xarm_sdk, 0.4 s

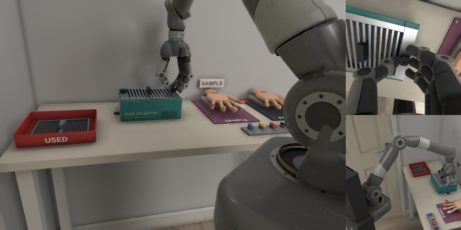R 617 -277 110, 1 0 -100, -42 -91 -1, 19, tips 0 -20 175, 30 14 176, 0 22 178, -30 16 176. Base. Camera 31 415 347, 60 -71 -37, -75 -66 6
arm.set_servo_cartesian([616.5, -276.6, 109.7, -179.7, -0.2, -24.9])
arm.set_gripper_position(108)
arm.move_thumb(0.0, -20.3, 175.1)
arm.move_index(30.3, 13.8, 176.0)
arm.move_middle(0.0, 22.3, 178.2)
arm.move_ring(-30.3, 16.1, 176.1)
base.move(0.0, 0.0, 0.0)

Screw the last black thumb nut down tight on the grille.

arm.set_servo_cartesian([616.1, -277.2, 109.6, -179.9, 0.0, -74.9])
arm.set_gripper_position(26)
arm.move_thumb(0.0, -11.0, 171.8)
arm.move_index(30.3, 14.2, 176.0)
arm.move_middle(0.0, 12.8, 175.3)
arm.move_ring(-30.3, 15.1, 176.1)
base.move(-0.1, 0.0, 0.0)
